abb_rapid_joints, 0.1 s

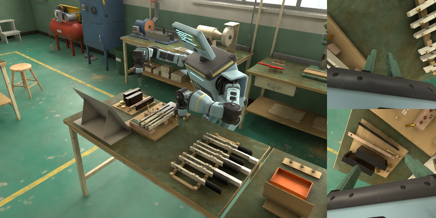R joints 126 54 -84 104 -81 102 -108, 490 -288 223, 0 1 -100, 35 94 1, 110. L joints 115 56 -85 123 91 -93 48, 425 241 134, 1 0 -100, 32 95 0, 26. Torso joints 412. Base. Camera 1137 1405 1032, -39 -77 -50, -90 44 1
T_ROB_R: MoveAbsJ [125.7,54.1,-83.9,104.0,-81.0,101.6,-108.3], vmax, fine, tool0;
T_ROB_R: g_MoveTo 110.0;
T_ROB_L: MoveAbsJ [114.6,55.9,-84.7,122.6,90.7,-93.5,48.1], vmax, fine, tool0;
T_ROB_L: g_MoveTo 25.6;
Set_torso [411.7];
Set_base [0.0,0.0,0.0];

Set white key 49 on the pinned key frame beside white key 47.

T_ROB_R: MoveAbsJ [125.6,54.1,-84.0,104.0,-81.1,101.6,-108.3], vmax, fine, tool0;
T_ROB_L: MoveAbsJ [114.4,67.8,-84.6,125.1,91.3,-93.5,27.7], vmax, fine, tool0;
